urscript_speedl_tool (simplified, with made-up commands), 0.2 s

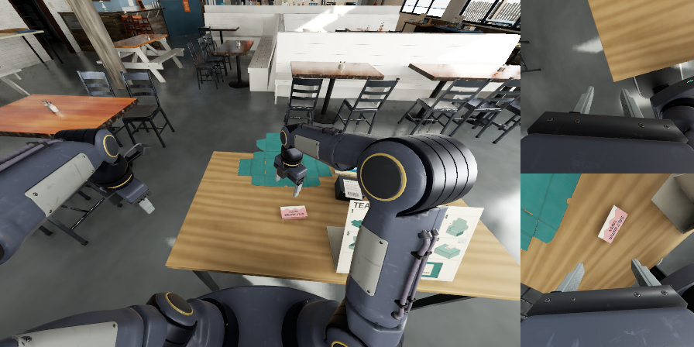R 101 509 429, 0 100 0, 62 0 -79, 88. L -340 419 284, -9 99 11, 87 14 -47, 50. Base. Head 0 46. Camera 743, 0 72 69, 100 0 0

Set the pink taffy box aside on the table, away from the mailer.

right: speedl(in_tool([0.101, 0.037, 0.199, -0.01, -0.01, 0.82]), a=5)
right: rq_move(51)
left: speedl(in_tool([0.197, 0.036, 0.115, 0.12, 0.08, 0.46]), a=5)
left: rq_move(232)
set_base([0.000, 0.000, 0.00])
set_head([0.00, 0.00])
